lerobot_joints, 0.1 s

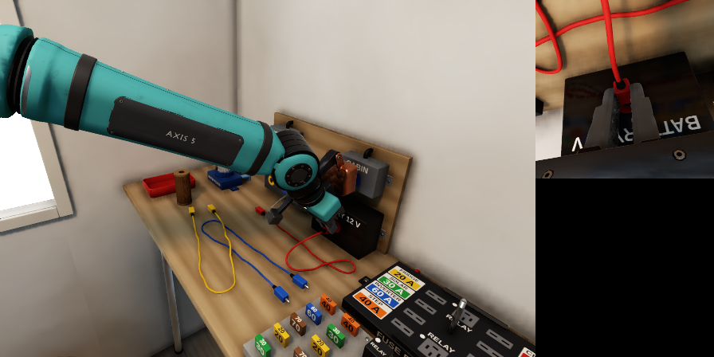R joints -7 -1 114 14 34 -22, 738 108 60, 54 20 -82, -34 94 0, 13. Camera 441 -390 436, 26 86 -43, 96 -27 3
{"j1.pos": -6.6, "j2.pos": -0.9, "j3.pos": 113.7, "j4.pos": 14.0, "j5.pos": 33.6, "j6.pos": -22.4, "grip.pos": 12}

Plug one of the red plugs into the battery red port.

{"j1.pos": -6.8, "j2.pos": 0.0, "j3.pos": 112.9, "j4.pos": 13.9, "j5.pos": 33.0, "j6.pos": -22.0, "grip.pos": 0}
